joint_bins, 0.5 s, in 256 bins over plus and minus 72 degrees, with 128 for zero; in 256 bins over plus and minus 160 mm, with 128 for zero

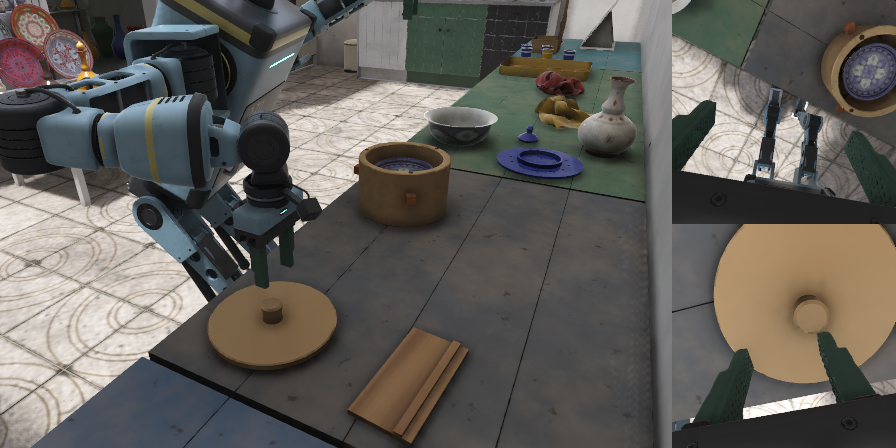R joints 119 104 -95 123 -92 87 -145, 317 -509 88, 0 0 -100, -27 -96 0, 56. L joints 147 28 -76 91 -62 115 -107, 442 129 402, 0 0 -100, 0 -100 0, 110. Torso joints 386. Base. Camera 564 -1104 514, -21 85 -48, 97 23 -1

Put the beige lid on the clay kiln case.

126 132 128 123 128 125 119 130 128 128 128 128 128 128 128 255 128 128 128 128
